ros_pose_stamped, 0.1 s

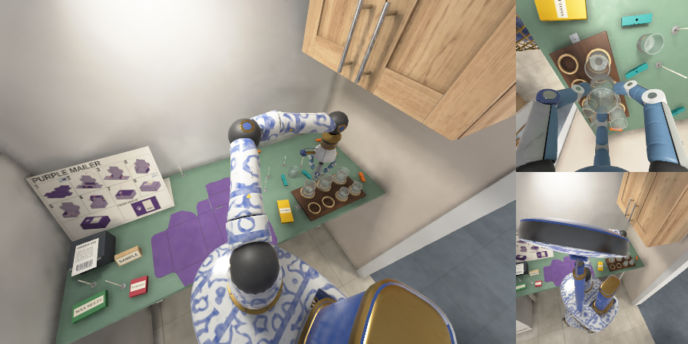R 91 -508 952, 0 1 -100, 19 -98 -1, 40, tips 0 -28 146, 24 14 146, -25 14 146. Base. Head -54 50. Camera -15 87 1592, 38 -52 -77, -81 -59 0
pose: {position: {x: 0.0906, y: -0.5083, z: 0.9518}, orientation: {x: -0.995, y: -0.097, z: 0.000, w: 0.004}}
gripper: {position: 0.0402}
thumb: {thumb_x: 0.0000, thumb_y: -0.0276, thumb_z: 0.1465}
index: {index_x: 0.0245, index_y: 0.0139, index_z: 0.1464}
middle: {middle_x: -0.0246, middle_y: 0.0144, middle_z: 0.1459}
base: {forward: 0.0000, left: 0.0000, turn_left: 0.000}
head: {pan: -0.942, tilt: 0.872}

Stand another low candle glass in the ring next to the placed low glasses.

pose: {position: {x: 0.0764, y: -0.5054, z: 0.9453}, orientation: {x: -0.996, y: -0.084, z: 0.000, w: 0.004}}
gripper: {position: 0.0254}
thumb: {thumb_x: 0.0000, thumb_y: -0.0167, thumb_z: 0.1426}
index: {index_x: 0.0106, index_y: 0.0055, index_z: 0.1406}
middle: {middle_x: -0.0119, middle_y: 0.0067, middle_z: 0.1403}
base: {forward: 0.0000, left: 0.0010, turn_left: 0.000}
